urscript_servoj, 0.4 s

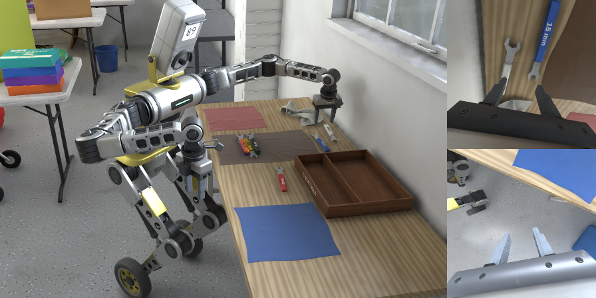R joints 102 61 -89 103 -81 100 -39, 428 -294 131, 0 0 -100, 99 -14 0, 45. L joints 107 68 -109 68 91 -95 -46, 444 537 77, -10 12 -99, -70 -71 -1, 60. Torso joints 219. Base. Camera 1187 -1122 866, -55 70 -47, 79 62 0
servoj([1.7877, 1.0689, -1.5590, 1.8056, -1.4167, 1.7391, -0.6773]) # right
rq_move(151) # right
servoj([1.8684, 1.1782, -1.9074, 1.1886, 1.5800, -1.6604, -0.7953]) # left
rq_move(116) # left
set_torso([0.219])
set_base([0.000, 0.000, 0.0000])

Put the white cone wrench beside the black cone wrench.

servoj([1.7913, 1.1454, -1.9108, 1.0045, 1.5671, -1.5950, -1.0398]) # left
set_base([0.000, 0.000, 0.0001])
